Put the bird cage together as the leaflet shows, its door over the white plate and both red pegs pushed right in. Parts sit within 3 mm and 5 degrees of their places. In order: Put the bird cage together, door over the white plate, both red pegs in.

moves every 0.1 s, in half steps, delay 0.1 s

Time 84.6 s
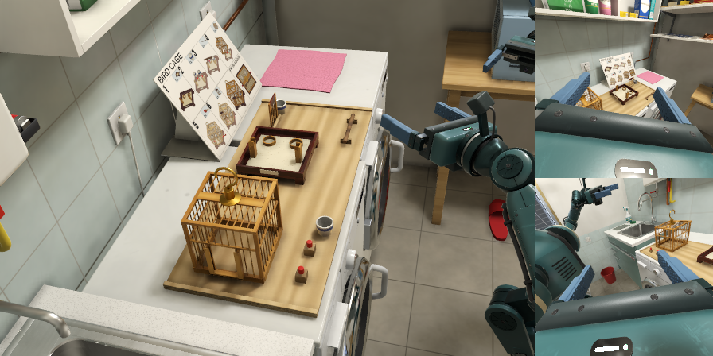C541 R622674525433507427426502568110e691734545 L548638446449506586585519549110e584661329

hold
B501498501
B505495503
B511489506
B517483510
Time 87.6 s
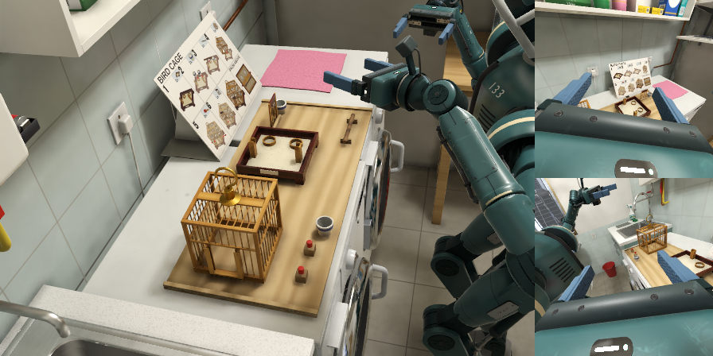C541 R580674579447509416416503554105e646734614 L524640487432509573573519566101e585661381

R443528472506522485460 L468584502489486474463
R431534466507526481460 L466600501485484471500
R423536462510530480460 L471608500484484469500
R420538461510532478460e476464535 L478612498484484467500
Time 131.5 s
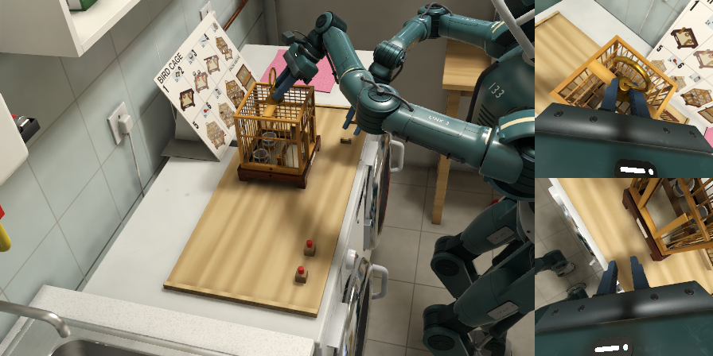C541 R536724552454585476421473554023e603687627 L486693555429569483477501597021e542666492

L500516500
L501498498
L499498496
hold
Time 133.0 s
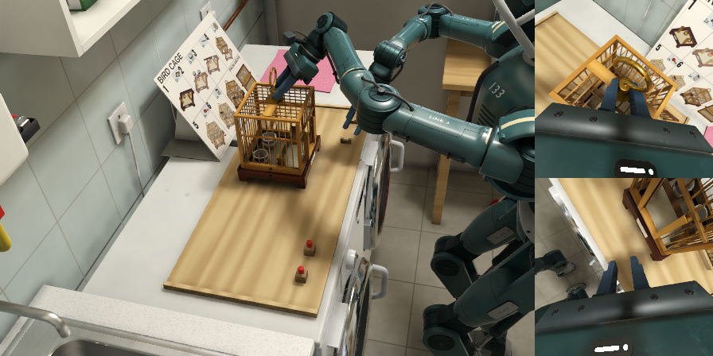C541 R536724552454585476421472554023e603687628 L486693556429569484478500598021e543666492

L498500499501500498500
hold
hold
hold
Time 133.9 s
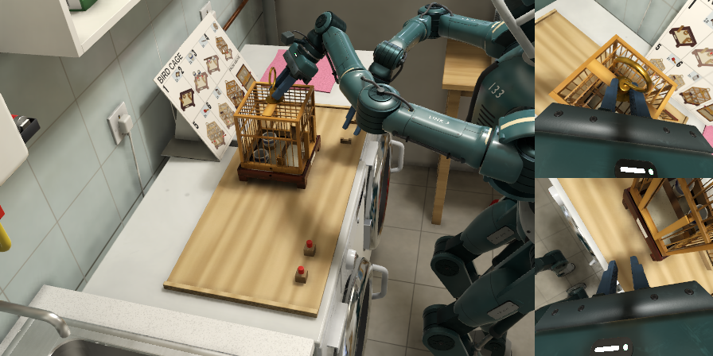C541 R536724552454585476421473554023e603687627 L486693556430570484478500598021e543666492

L501496502
hold
hold
hold
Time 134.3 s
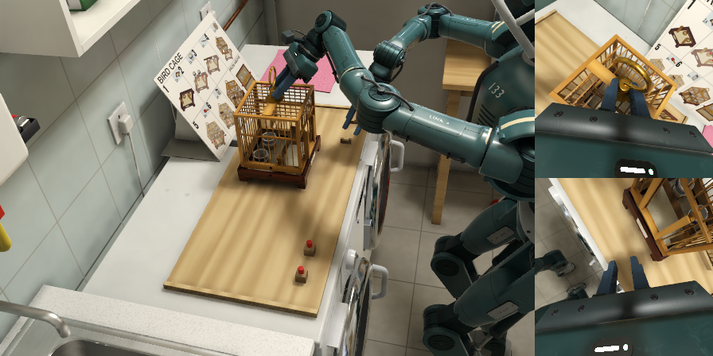C541 R536724552454585476421473554023e603687628 L486692556430570484478500598021e543666492

hold
L502502499
L502506499502500501500
L501510498
L501510498
L501508498
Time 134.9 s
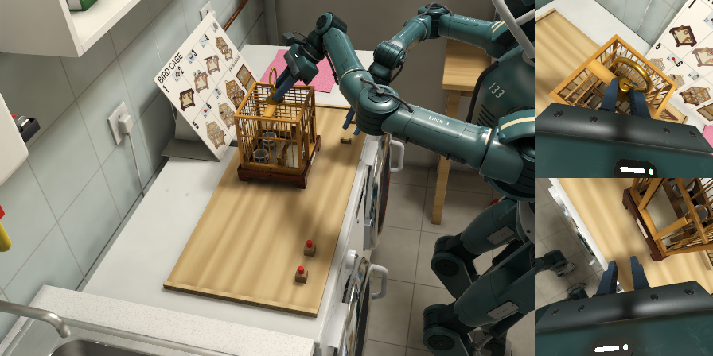C541 R536724552454585476421473554023e603687627 L486694556430569485478499598021e542666491

L501508498
L501508496
L501508496
L499508498
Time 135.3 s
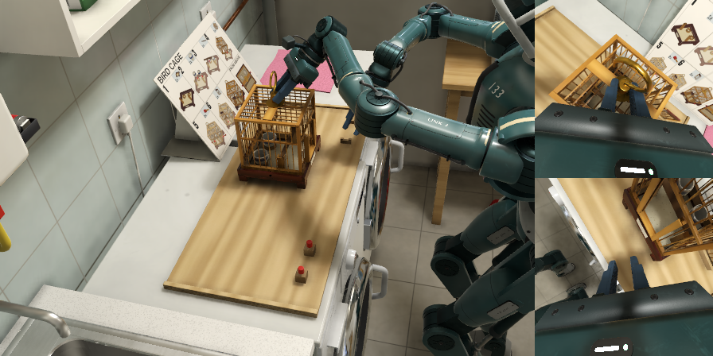C541 R536724552454585476421473554023e603687628 L486696555430570485478499598021e541667490

L498508499
L500506500
hold
L502504501501500498500
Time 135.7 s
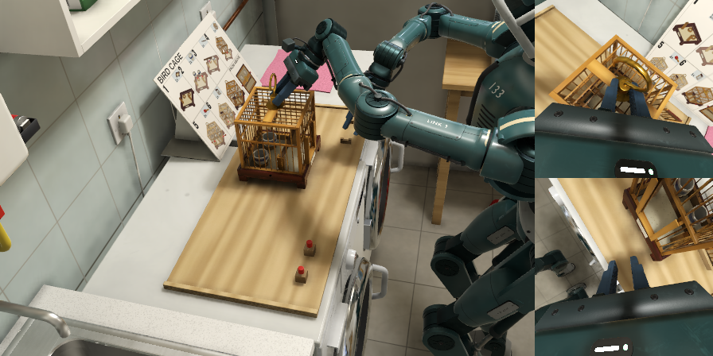C541 R536724552454585476421473554023e603687628 L486697555429569485478499598021e541668490

hold
L500500500500500500500
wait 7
R500500500500500500508 L500500500500500500515
hold
hold
hold
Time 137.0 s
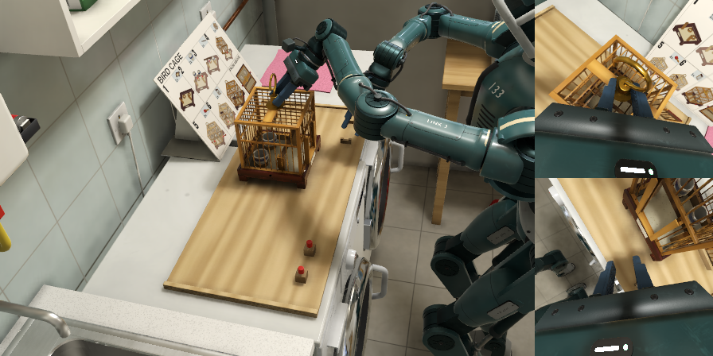C541 R536724552454585476421473554031e603687627 L486697555429569485478499598031e541668490

hold
R496500491498500499500 L506496502
R490500475496502501500 L513490504
R481502449491502502500 L529476500501500498500
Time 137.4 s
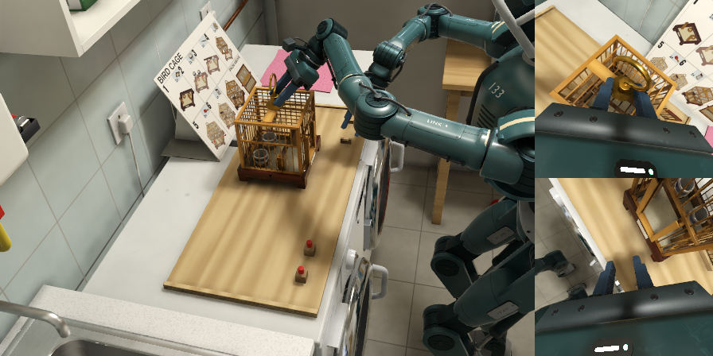C541 R535724551454585475421473555031e602687627 L487696555429569485478499598036e541668490

R473502424487504501500 L545462488501498496500
R468502406485504502500 L551456464501492496500e491458464
R463502394482506503500 L552458440501488496500e488438445
R462502392482506503500 L528458423500484494500e493428436
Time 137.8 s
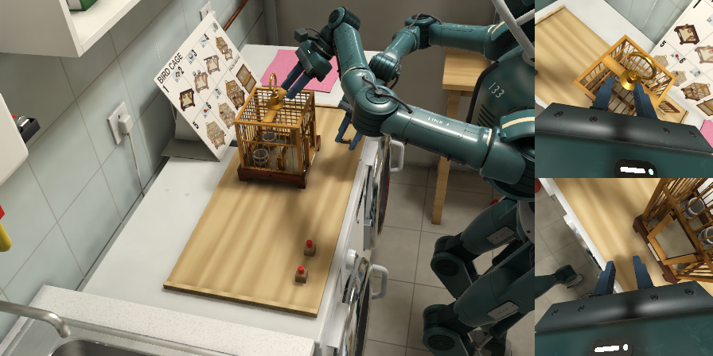C541 R529724535452582469422477559031e592690619 L496689551431571484475498597036e540663487

R462502392482506503500 L496456418501482490500e500428440
R462502392481506503500 L464458430503482490500e506440456
R462502392481506503500 L447462446503484490500e507462473
R460500391481504503500 L448472465502488492500e506482493
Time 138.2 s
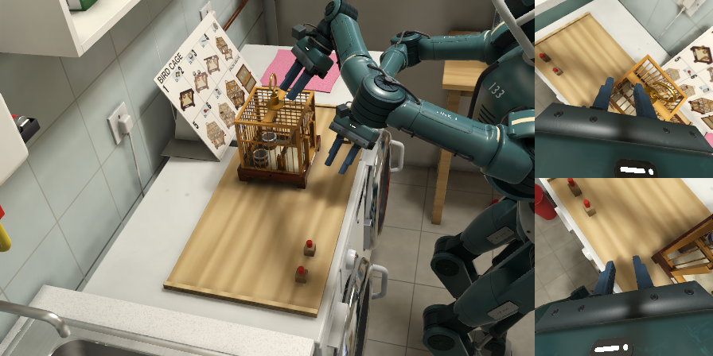C541 R521725512449576460426484565031e580694604 L493680536437574477464499593036e539649475

R460500391481504503500 L460482479501492496500
R462502392481506503500 L478492490
R461500394482506503500 L491496495
R460506398482506503500
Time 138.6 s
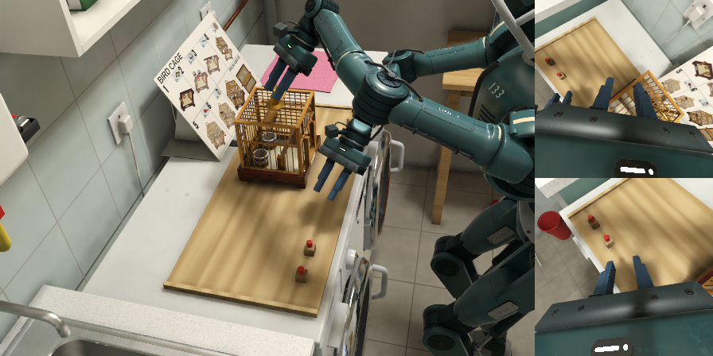C541 R512725490446570452428492569031e573699586 L486677531441576474459499591036e540647474

R462514406484506504500
R469524431487504503500
R479528463
R487524488
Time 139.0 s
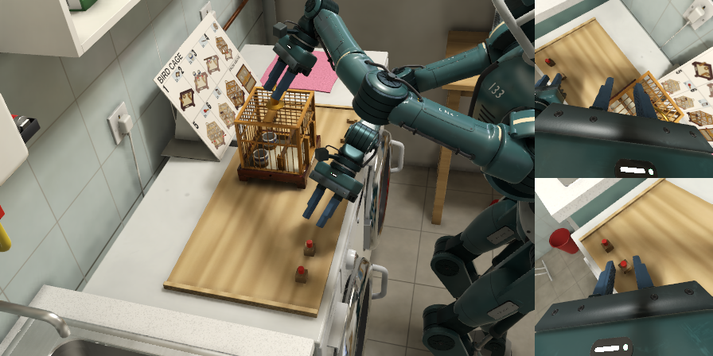C541 R505728473444564448430498572031e570702569 L486677531441576474460499591036e540647474

R495512496
hold
hold
R500502500
R501512496
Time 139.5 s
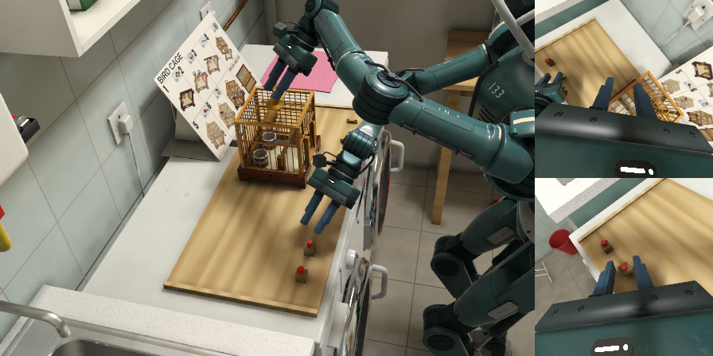C541 R504731472444564447430498572031e571703567 L486677531441576474460499591036e540647474

R502524492
R499532489
R495536488
R493532490
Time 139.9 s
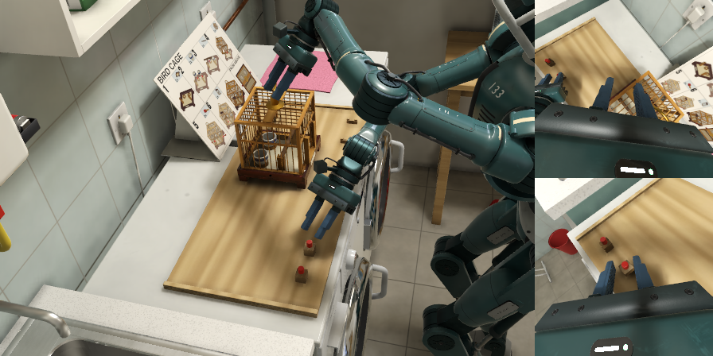C541 R504735470444564447430498572031e571705565 L486677531441576474460499591036e540647474

R492526492
R495514496
hold
hold
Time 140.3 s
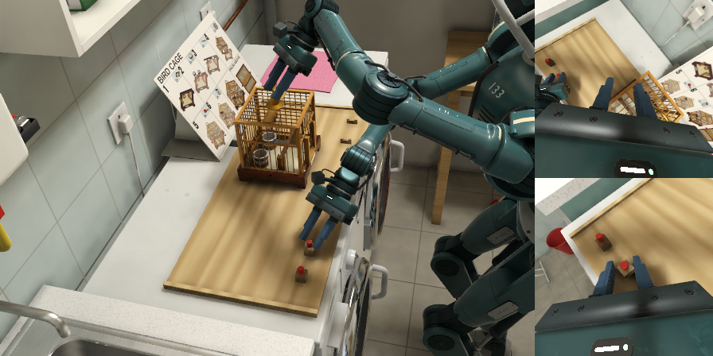C541 R502740469444564447430498572031e572707562 L486677531441576474460499591036e540647474

R500500500500500500476
hold
hold
hold
hold
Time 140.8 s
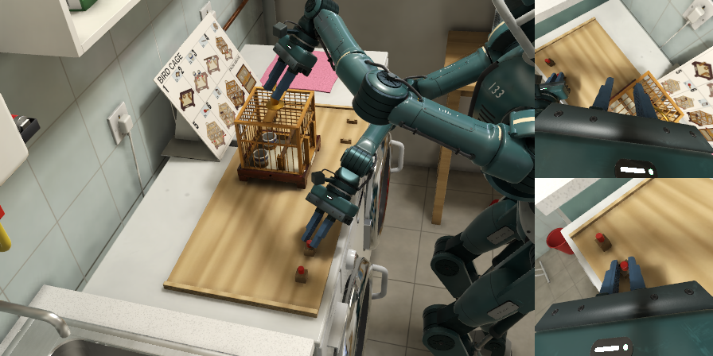C541 R502740469444564447430498572013e572707562 L486677531441576474460499591036e540647474

hold
R500498500
R500486500
R500470500
R500456500
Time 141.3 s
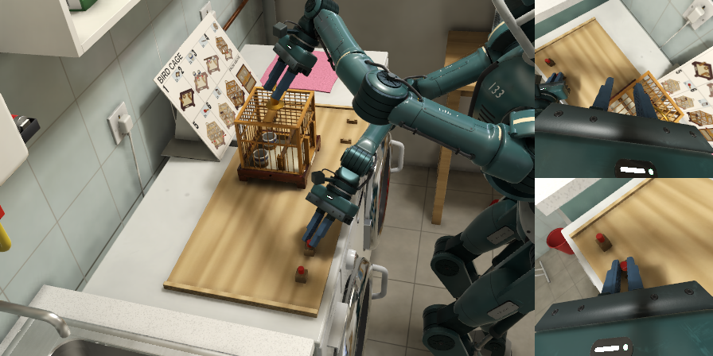C541 R502739469444564447430498572012e572707562 L486677531441576474460499591036e540647474

R501448502498502499500
R514448516495508495500
R529456531491514489500
R543472547486520482500e506506554
